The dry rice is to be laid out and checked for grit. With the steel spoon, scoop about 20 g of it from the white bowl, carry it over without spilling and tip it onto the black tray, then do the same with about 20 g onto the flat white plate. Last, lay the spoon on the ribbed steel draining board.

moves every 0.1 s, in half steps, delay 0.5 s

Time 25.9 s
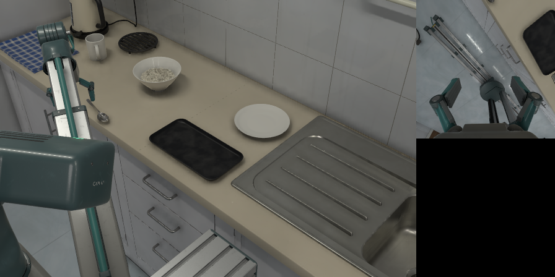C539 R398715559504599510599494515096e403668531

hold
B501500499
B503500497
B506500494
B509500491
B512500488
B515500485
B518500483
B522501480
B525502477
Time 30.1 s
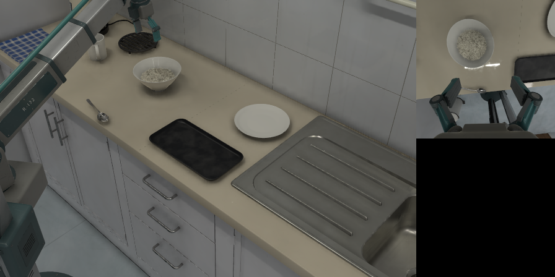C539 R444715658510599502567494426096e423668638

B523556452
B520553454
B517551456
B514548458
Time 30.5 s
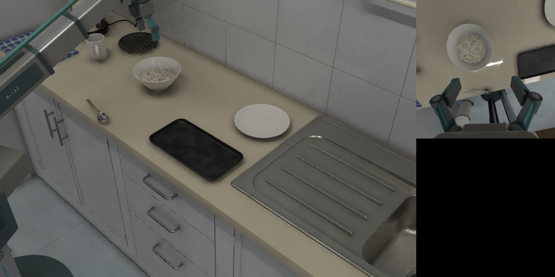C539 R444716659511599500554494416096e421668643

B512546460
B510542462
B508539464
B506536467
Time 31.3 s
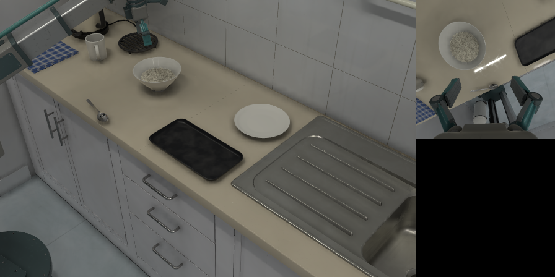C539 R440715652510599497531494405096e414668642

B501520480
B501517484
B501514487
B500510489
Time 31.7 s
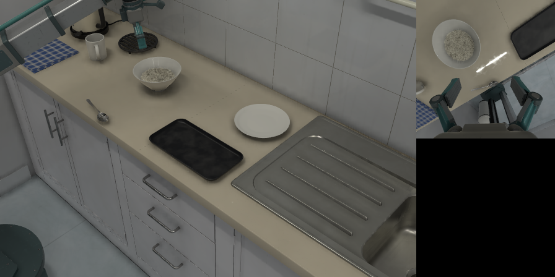C539 R438715647510599496523494403096e410668639

B500507492
B500504496
hold
hold
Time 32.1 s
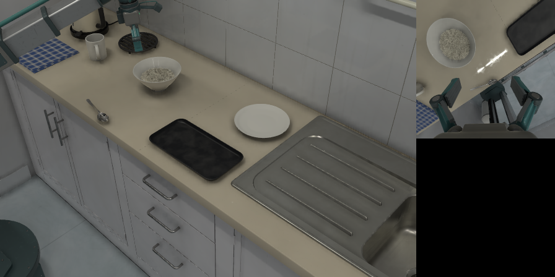C539 R435715643510599496517494402096e408668637

hold
hold
hold
R500500500504546498460
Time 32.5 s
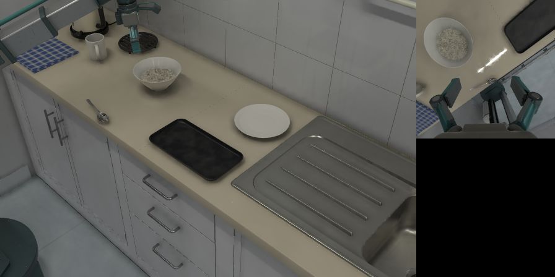C539 R435715641510599496515494401096e407668636

R500500500510592496460
R500500500512632494460
R496504500512638492500
R478524500502612490460
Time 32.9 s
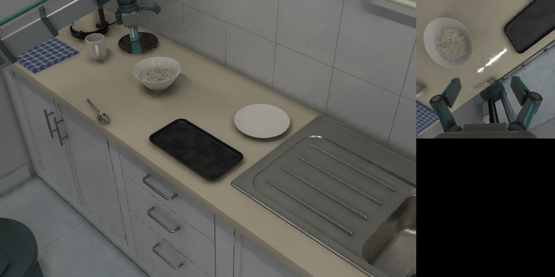C539 R435715641510599496515494401096e407668636

R454546500490576488460
R430570502478548486468
R416584502472534482500
R408594502468530480500
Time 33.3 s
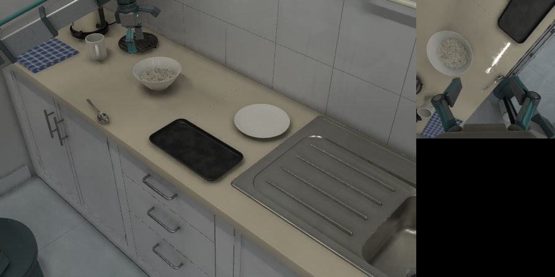C539 R435715641510599496478498402089e407668636

R406596500466526478500
R404598500464524476500
R404598502464520474500
R402598502464518472500
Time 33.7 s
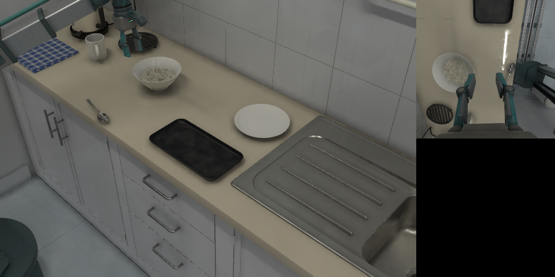C539 R429721641512599488432499426035e400673639

R402598502464514472500
R402598502466510470500
R406594502466504470500
R420578502472500474500
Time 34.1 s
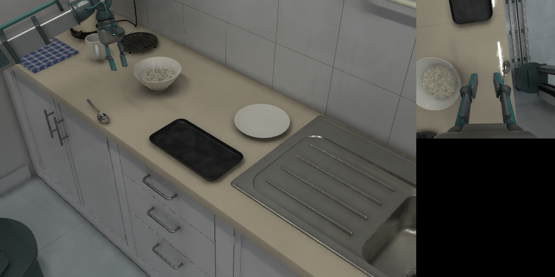C539 R415736641520593468421495438032e382690648

R438560502478498480500
R462538502486498486500
R480522502
hold
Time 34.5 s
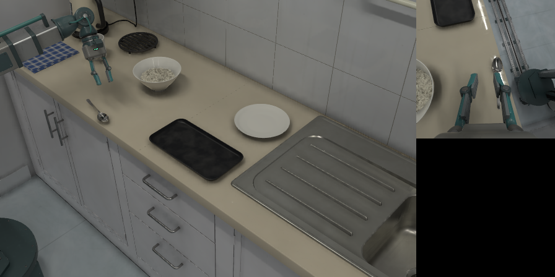C539 R399752642529580448415496447032e362710657

hold
hold
R504514490
R508530480
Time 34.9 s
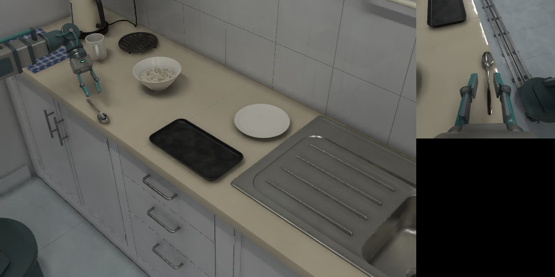C539 R388763642539568438415500447032e347724661

R514546472
R516554470
R514552474
R510546482
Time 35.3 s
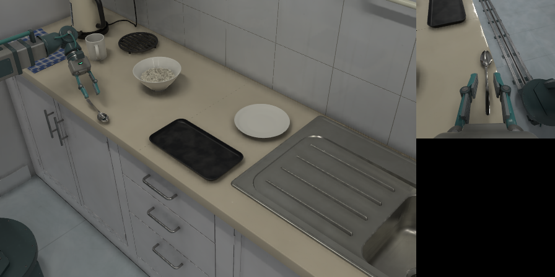C539 R387764642540566437415500447032e346726661

R504538490
R502534496
R500524498
hold
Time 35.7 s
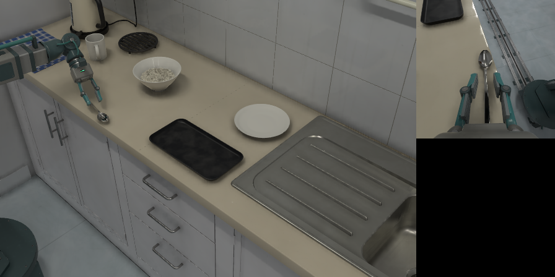C539 R389771638540566437415500447032e347731658

hold
hold
R500504500500500500490
R500504500500500500490
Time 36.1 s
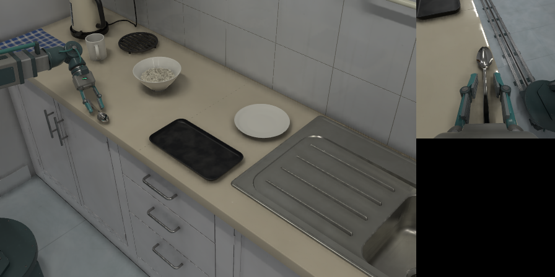C539 R390778636540566437415500447032e348736656

R500504500500500500490
R502504500502500500471
hold
hold
hold
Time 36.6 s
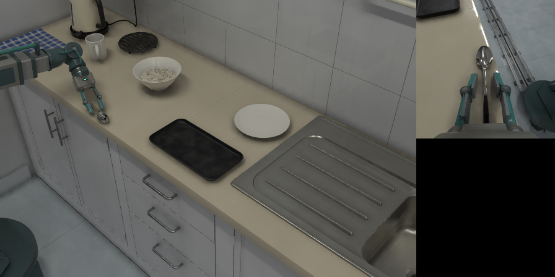C539 R390778636540566436415500447031e348737656

R502504502
hold
hold
R502492502500498500500
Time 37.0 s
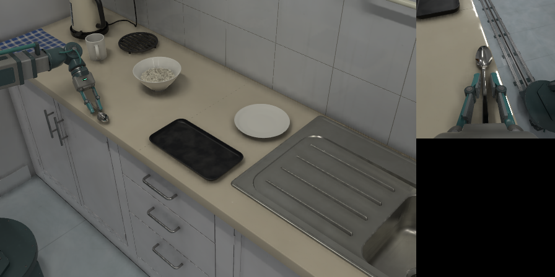C539 R390778636540566437415500447015e348737656

R502472504
R508446512502492502500
R514424524504484502500
R524418542506472504500
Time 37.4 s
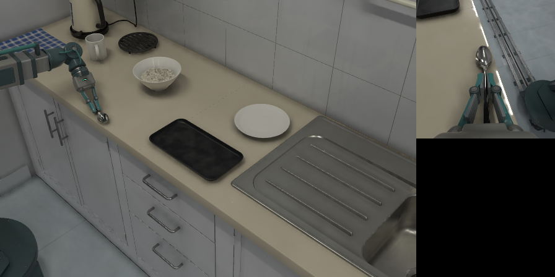C539 R390778636540566437415500447005e348737656

R534420556506460506500
R540428566508454508500
R546432570508450508500
R548440570508450508500
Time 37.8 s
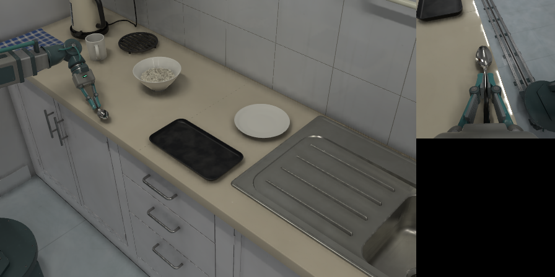C539 R390773637541567438417500445005e348735656

R550446570508448508500
R552454570506448510500
R554462568506448510500
R556472568506450512500
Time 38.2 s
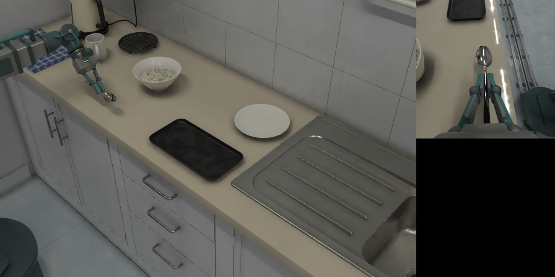C539 R396761646550571450430500429005e348723657

R556480566506450512500
R558486566504450512500
R560490566504448512500
R556494560502454510500
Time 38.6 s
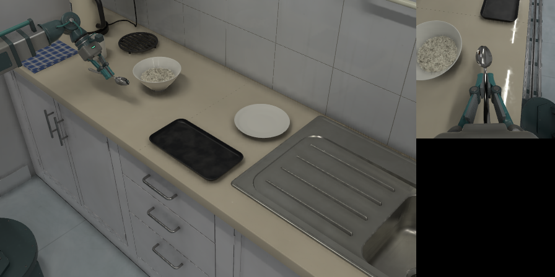C539 R404752657557576468452500412005e351713659

R548496548502462508500
R534498536502472506500
R522498522
R510500510500492502500
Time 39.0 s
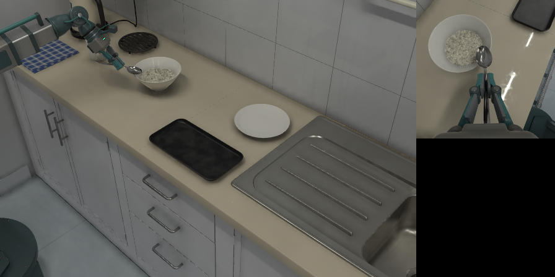C539 R413749667558580487478500402005e359708660

R504500504
hold
hold
hold
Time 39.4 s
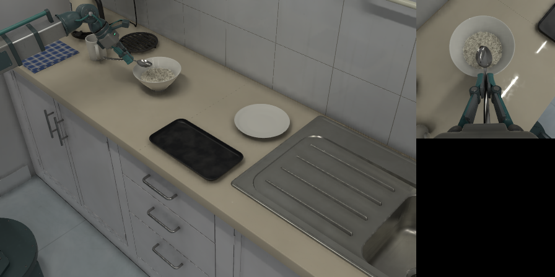C539 R420748675556583499499500400005e368705661

R498500500
R498500502 B500499500
R496500502 B500497500
R494500504 B500496500
R492500506 B500495500
R490500510 B500495500
R490500512 B500494500
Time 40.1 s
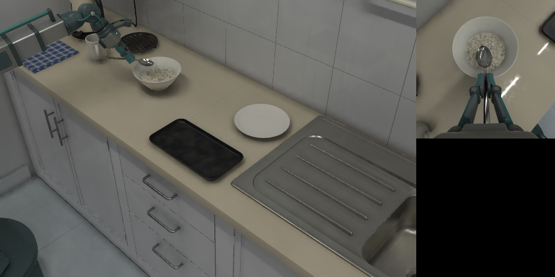C539 R421748676555583500501500400005e369705661

R488500512 B500493500
R486500514 B500492500
R484500516 B500491500
R482500518 B500490500
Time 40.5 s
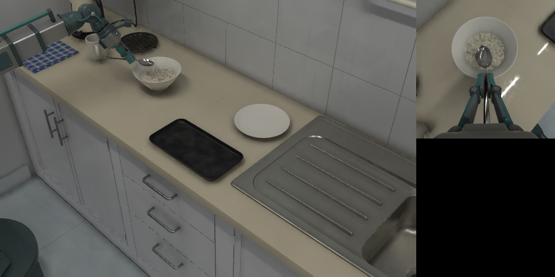C539 R421748675555583500501500400005e370705661

R480500518 B500489500
R480500518 B500489500
R478498522 B500488500
R476498524 B500487501
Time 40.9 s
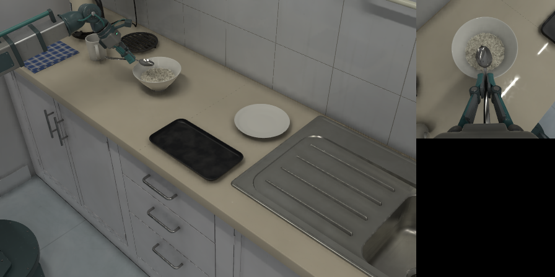C539 R421748675555583500501500400005e370705660

R474500526 B500486501
R474500524 B500486500
R472500526 B500485500
R472500528 B500484500
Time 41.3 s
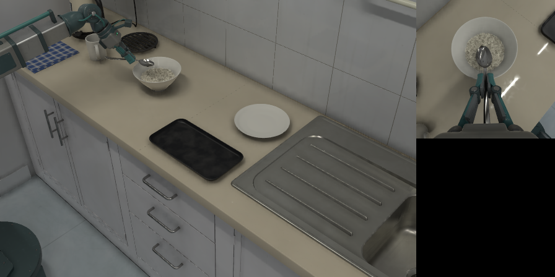C539 R422749675555583500501500400005e371705660

R470500528 B500484500
R470500530 B500484500
R468500532 B500483500
R468500530 B500482500
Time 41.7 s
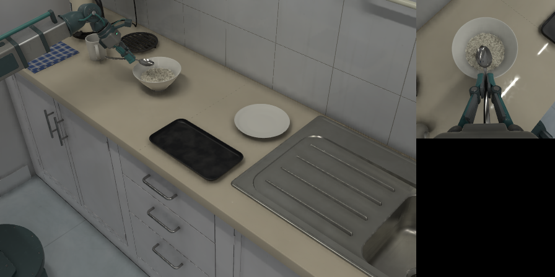C539 R421748675556583500501500400005e371705659

R468500530 B500482500
R466500532 B500482500
R466500534 B499482501
R466500534 B499482501
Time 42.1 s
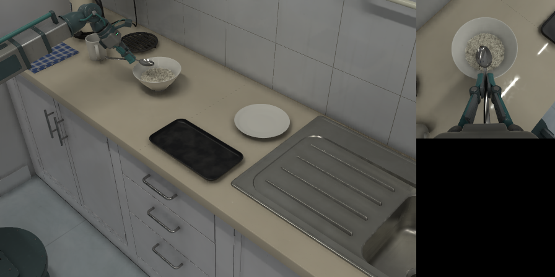C539 R422748675555583500501500400005e372705658

R466500532 B500482500
R466500534 B501482500
R466500534 B500482500
R466500532 B499481500
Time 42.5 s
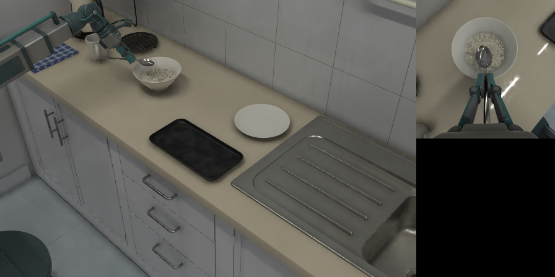C539 R422748675556583500501500400005e373705657

R464500532 B500481500
R466500532 B500482500
R468500534 B500483500
R464498532 B500483500
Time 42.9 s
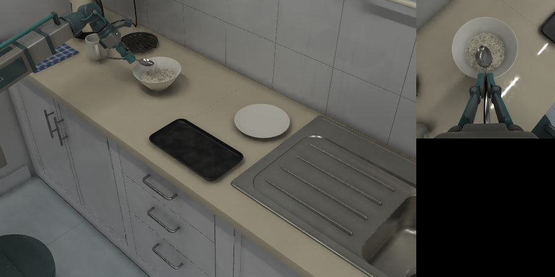C539 R422748676556583500501500400005e374705657

R470500532 B500482501
R468502530 B500483500
R468498528 B500483500
R470500530 B500484500
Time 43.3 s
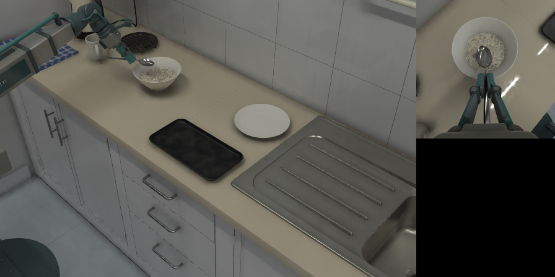C539 R422749676555583500501500400005e374705656

R470500528 B500484501
R472500528 B500485500
R472500526 B499486500
R474500526 B500487500
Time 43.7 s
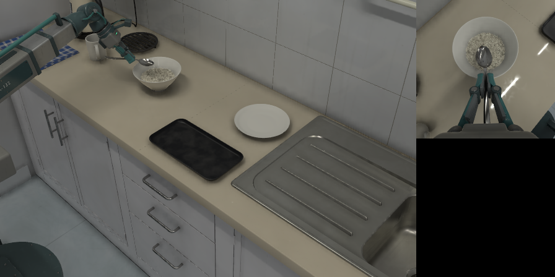C539 R421748676556583501501500400005e375705655

R474500522 B500487500
R478502524 B500488500
R478498520 B500489500
R480498520 B500490500
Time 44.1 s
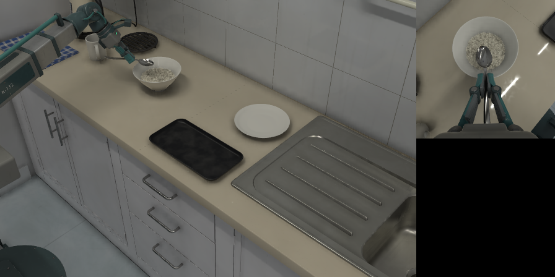C539 R421748676555583500501500400005e376705655

R482500520 B500490500
R482500516 B500491500
R484500516 B500492500
R484500514 B500493500
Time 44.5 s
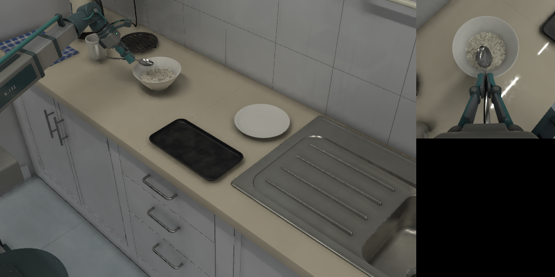C539 R421749676556583500501500400005e376705654

R488500512 B500493500
R490500510 B500494500
R492500508 B500496500
R494500506 B500497501
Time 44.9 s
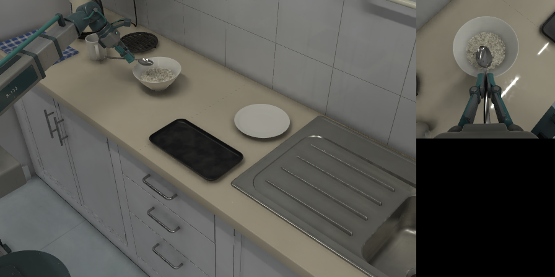C539 R421748676555583501501500400005e377705654

R494500504
hold
R498500502
hold
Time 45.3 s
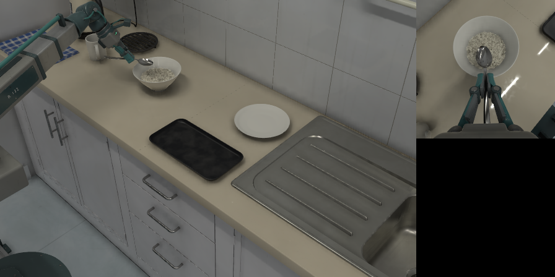C539 R421748676555583501501500400005e377705654

hold
R500500500500500506500
R502502502500500514500
R504504502500500524500
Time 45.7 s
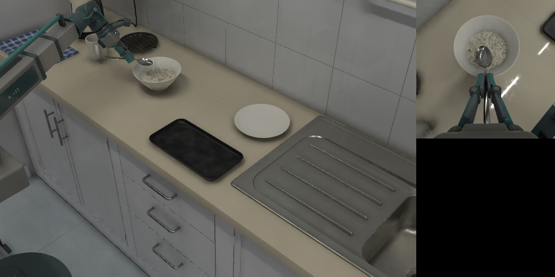C539 R420748677555583501501500400005e377705655

R506506504500500534500
R508508504500500542500
R510508504498500548500
R512510504498500550500
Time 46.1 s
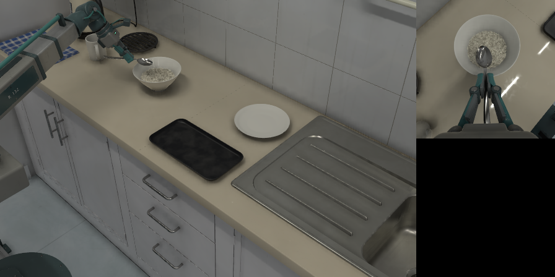C539 R420748677554584501501500400005e377705655

R514510504498500550500
R514510504500500548500
R514512504500500542500
R518516504500500532500
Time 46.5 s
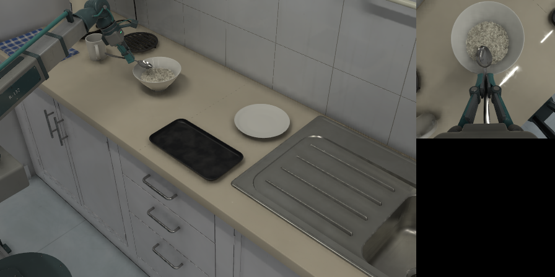C539 R421750677538592501501500400005e385702656

R522524502500500522500
R526530502
R530534502500500504500
R532536502500500496500
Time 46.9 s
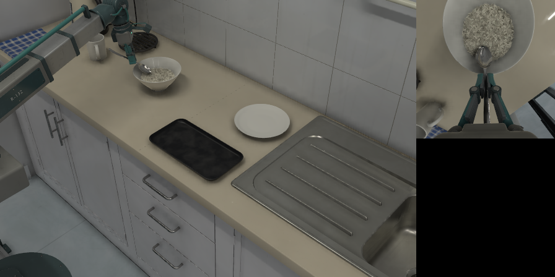C539 R423751678512599500501500400005e400699658

R532534502500500492500
R532532500500500486500
R532528500500500480500
R532526500500500474500
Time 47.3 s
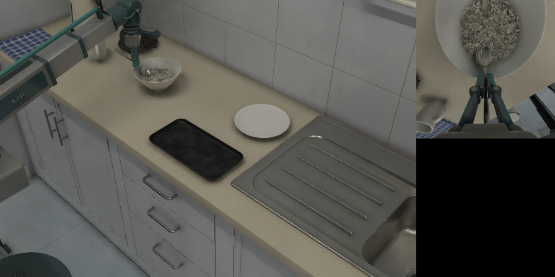C539 R426755678500600500501500400005e410701659

R532520500500500470500
R532510500500500470500
R528496500500500472500
R524480500500500476500
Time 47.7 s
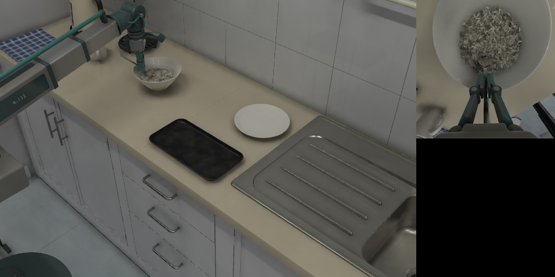C539 R431760679505600500501500400005e413706659

R518468500502500480500
R510464500502500482500
R504466500502500482500
R496474500500500476500
